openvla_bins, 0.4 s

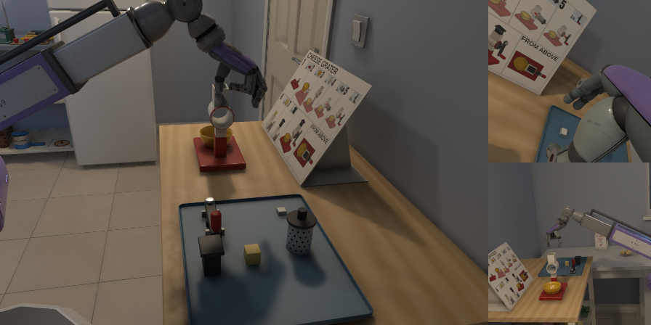R -11 -141 863, -3 88 47, 100 3 1, 57, tips 15 12 122, 24 83 123, 6 85 123, -9 31 79, -18 32 71. Base. Camera 509, 3 -89 -46

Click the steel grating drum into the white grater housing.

162 180 84 127 156 143 151 128 126 128 128 127 128 128 127 128 128 128 127 128 128 128 128 128 128
